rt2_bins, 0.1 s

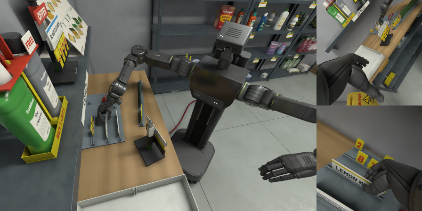R 555 -427 909, 17 20 -97, 77 -63 0, 15, tips 13 24 105, 20 51 106, 6 52 106, -8 34 56, -18 32 50. L 482 340 1148, 1 0 -100, -55 84 0, 81, tips 13 10 103, 18 -89 104, 3 -90 105, -11 -90 102, -24 -88 86. Base. Camera 885 118 1609, -61 -37 -70, -58 81 7

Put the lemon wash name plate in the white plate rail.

0 128 127 127 128 128 128 238 128 130 128 128 128 128 128 127 128 128 128 128 128 128 128 128 128 128 128 128 128 0 128 128 128 128 128 128 128 128 128 128 128 128 128 128 128 128 128 128
